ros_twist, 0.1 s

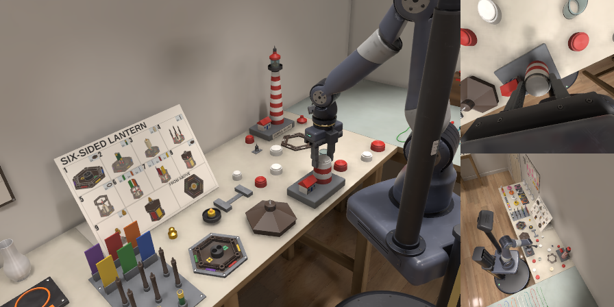R 295 167 100, -1 0 -100, 20 -98 0, 51. Base. Camera -595 733 772, 82 -25 -52, -34 -94 -8

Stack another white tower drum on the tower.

twist: {linear: {x: 0.000, y: 0.000, z: 0.000}, angular: {x: 0.00, y: 0.00, z: 0.00}}
gripper: {position: 0.068}
cmd_vel: {linear: {x: 0.000, y: 0.000}, angular: {z: 0.00}}
